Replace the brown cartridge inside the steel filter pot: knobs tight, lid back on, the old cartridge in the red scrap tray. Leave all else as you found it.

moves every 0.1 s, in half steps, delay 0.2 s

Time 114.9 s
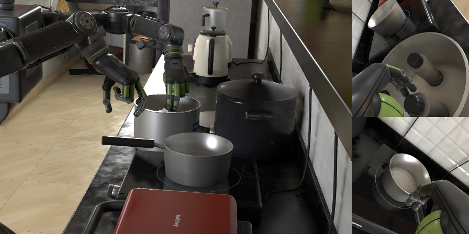C517 R472604596500600500598500482056t515511624i524583626m507582626r490540566l478539560e397572543 L500627692500600501473499596042t515482624i524425625m506425625r490459563l478460556e450576773

L498498501499426498500m501500500r500501501l500500502e497484502
L498498501497422500500r500501501
L498498501498416501500l501500501
L498498501500410500500r500500501
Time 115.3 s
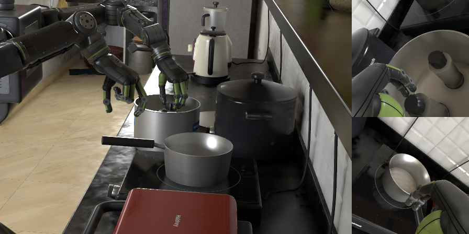C517 R472604596500600501598500482056t515511624i524583626m507582626r490540566l478539560e397572543 L500627692500600500426500568041t515481624i524425625m506425625r490459565l478460559e447569776

L498498501500400500500
L501496502499390498500
L500494500500386500500l500501500e542496406
L498490501500382500500
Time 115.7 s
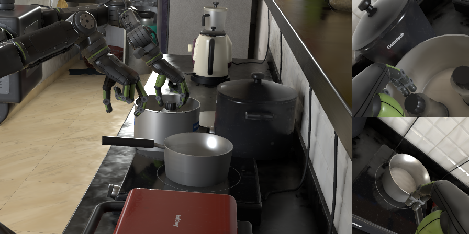C517 R472604596500600500598500482056t515511624i524583626m507582626r490540566l478539560e397572544 L500627692500600499400500495041t515481624i524425625m507425625r490459566l479460559e453568765

L497486502501382502500e529482393
L495488504501382502500e518460391
L495490504501382502500e508452391
L495496504501382502500e501460394
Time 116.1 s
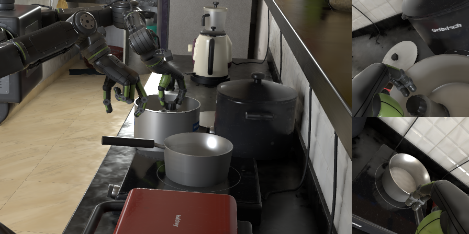C517 R472604595500600500598500482056t515511624i524583626m507582626r490540566l478539560e397572544 L500625692500600499430500428041t515481624i524425625m507425625r490459566l479461559e459566749

L497502502498380501500e498480404
L498506501499390498500m499499500e504528432
L498508501500412500500
L495512504498440501500
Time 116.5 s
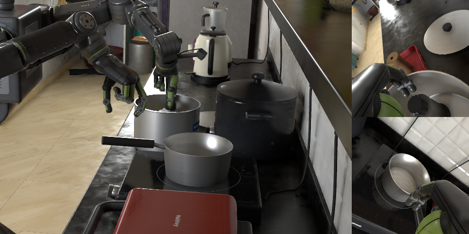C517 R472604595500600500598500482056t515511624i524583626m507582626r490540566l478539560e397572544 L500625692501600500510500401041t515481624i524425625m507425625r490459566l479461559e460559728

L497504502500470500500
L497500502
hold
hold
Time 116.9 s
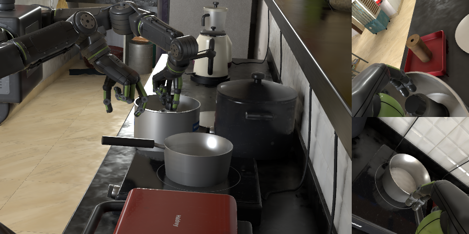C517 R472604596500600500598500482056t515511624i524583626m507582626r490540566l478539560e398572544 L500627692500600500547500412041t515481624i524425625m506425625r490459566l479461559e460566722

L500500503498502501500t500492500i500508500m500508500
L502500503498504501500t500488500i500512500m500512500
L501498502500508500500t500489500i500512500m500512500
L498498501500514500500t501500500i499500500m500499500
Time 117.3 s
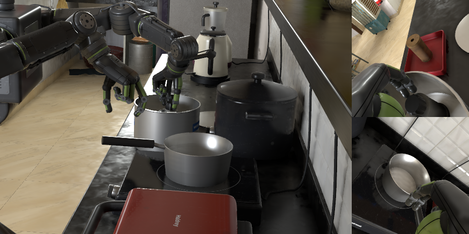C517 R472604596500600501598500482056t515511624i524583626m507582626r490540566l478539560e397572544 L500627692500600500546500411033t515477624i524430625m506430625r490459566l479461559e460566722

L497498502499532498500t501493498i499501499m500501498r500500498l500499499
L500498503499550498500t501484495i498506497m500505496r500500497l501500497
L500498503500576500500t501481494i499509497m500508497r500500497l501499497
L500496503500596500500r500500497
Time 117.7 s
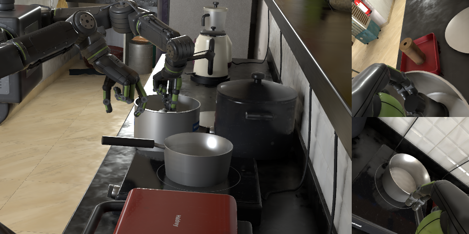C517 R472604595500600501598500482056t515511624i524583626m507582626r490540566l478539560e397572544 L500627692500600499529499404025t516474624i524433625m506434625r490459565l478461559e460565724

L500496503500604497500t501481494i499511497m500509497r500500497l501500498
L500496503500606497500r500500497l500500498
L498496501500606500500m500509497r500500497l500500498
L498496501500606500500r500499497l500500498e482474579
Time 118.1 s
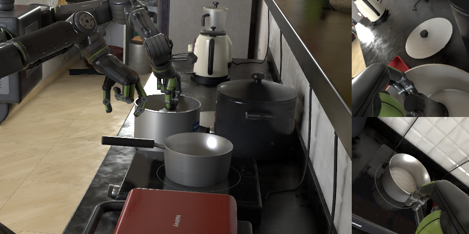C517 R472604596500600501598500482056t515511624i524583626m507582626r490540566l478539560e397572544 L500628692500600500461500408023t515472624i524434625m506435624r490460561l479460555e460559734

L498496501500606500500
L497496500500608500500r500499498l500499498
L496496501500606500500e469502588
L496496501499604498500
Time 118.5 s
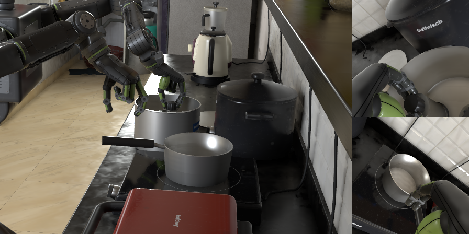C517 R472604596500600501598500482056t515511624i524583626m507582626r490540566l478539560e397572544 L500628692499600500407499463023t515472624i524434625m506435625r490459558l479460553e456555751

L496496501499596498500r500499499l500499499e469508568
L494496499500588500500
L494496499500580500500
L496496501498572501500
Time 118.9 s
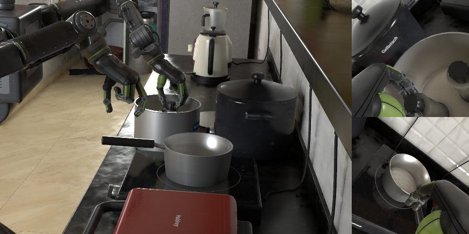C517 R472604596500600501598500482056t515511624i524583626m507582626r490540566l478539560e397572543 L500628692500600500406500535023t515472624i524434625m506435625r490458557l478459551e450556768

L497496500498568501500
L497496500499566498500e502546513
L497496500499570498500e505576514
L496496501500574500500e513590498
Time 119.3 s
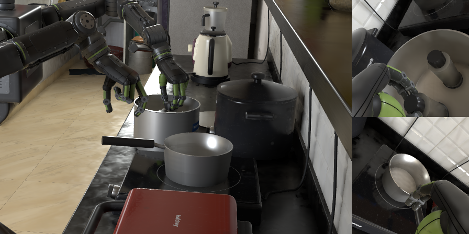C517 R472604596500600500598500482056t515511624i524583626m507582626r490540566l478539560e397572543 L500628692499600500437500577023t515472624i524434625m506435625r490458556l478458551e447559774

Re504506499 L496496501500580500500e519590478
L496496501502590499500
L496498501500602500500
L497498502500608500500
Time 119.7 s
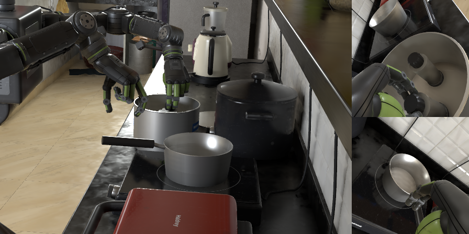C517 R472603596500600500598500482056t515511624i524583626m507582626r490540566l478539560e397573544 L500628692499600500488500599023t515472624i524434625m506435625r490458556l478458551e449576774

L496496501500602500500
L494496502500582500500e529490416
L494496502502556499500
L495496504502530499500
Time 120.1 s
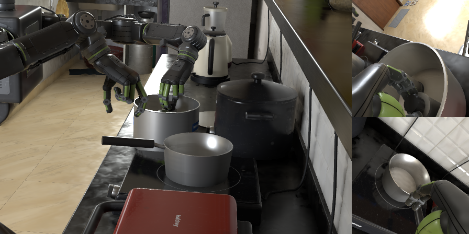C517 R472604595500600500598500482056t515511624i524583626m507582626r490540566l478539560e397573543 L500628692499600499558501582023t515473624i524434625m506435625r490458556l478458551e457582757

hold
hold
hold
L500494503502498499500t500487496i499506498m500505498
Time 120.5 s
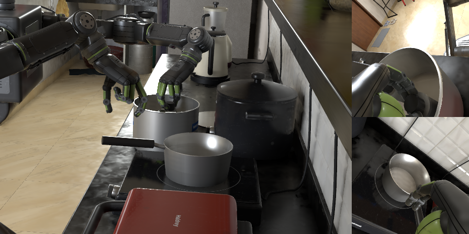C517 R472604596500600500598500482056t515511624i524583626m507582626r490540566l478539560e397572543 L499628692499600499572502569023t515473624i524434625m506435625r490458556l478458551e459580749

L500494503502496499500t500497500i500502500m500501500
L500494503500492497500t500502500i500499500m500499500
L498494501499486498500t500504500i500497500m500497500
L500496503500464500500t500506500i500494500m500493500r500500501l500500501
L500498503500442500500t500507500i500492500m500492500r500501502e483498558
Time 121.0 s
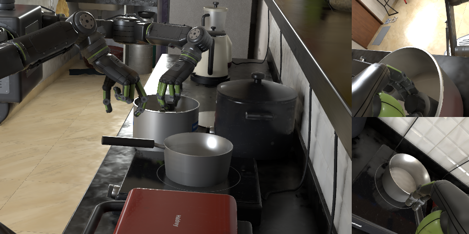C517 R472604596500600501598500482056t515511624i524583626m507582626r490540566l478539560e397572543 L499627692500600499570500571026t515474624i524433625m506434625r490458556l478458551e459580750

L500500503500414500500t500504500i500495500r500502506l501502505
L498498501500396500500m500498500r500500504l500501503e460486593
Re500500500 L497498502497398500500r500500503l501502504
L496496501497408500500r500500502l501502503
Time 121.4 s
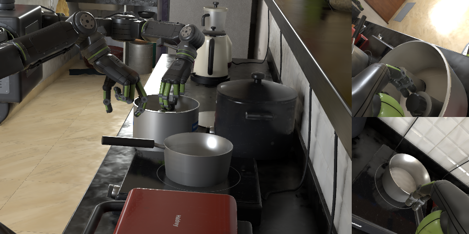C517 R472604596500600501598500482056t515511624i524583626m507582626r490540566l478539560e397572544 L500627692500600500536500593040t514481624i524425625m506425625r490459559l478459553e455580761

L497496500499414498500l501501503e474454539
L498500501499422498500r500500502
L500498500497426500500r500500502
L498498501498428501500l500500501e498456494
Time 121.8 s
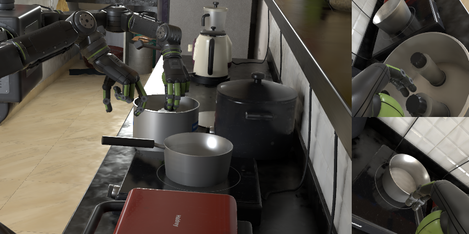C517 R472603596500600501598500482056t515511624i524583626m507582626r490540566l478539560e397572543 L500627692500600501467499594041t514481624i524425625m506425625r490459563l479462558e448573775

L498496501498426501500r500500502
L498496501499426498500e509470478
L498498501499422498500
L500498500500410500500
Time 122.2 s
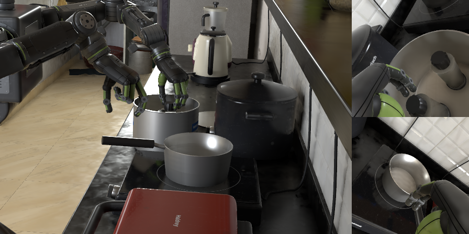C517 R472604596500600501598500482056t515511624i524583626m507582626r490540566l478539560e397572544 L500627692499600500419500558041t514481624i524425625m506425625r490459566l479461559e448563774

L500498500498396501500r500501500e534486429
L500496500498388501500
L498492501500384500500
L497488502501382502500e531498399
